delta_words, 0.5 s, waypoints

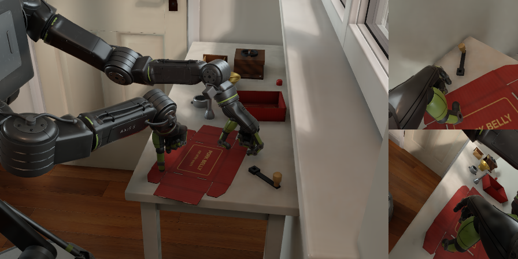R -75 629 946, 0 100 -2, 17 2 98, 47, tips 13 5 123, 15 89 124, 6 44 74, -10 40 66, -22 39 59. L 117 641 987, -16 97 -15, -93 -10 35, 27, tips 16 -18 106, 16 -76 107, 6 -43 74, -10 -40 66, -21 -39 60. Base. Camera 663, 0 50 87, 100 0 0

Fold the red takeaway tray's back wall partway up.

R right 0 open 1t501500500i500500500m500500500r500500500l500500500 L left 1 down 32 away 3t500500500i500500500m500500500r500500500l500500500 B500500500
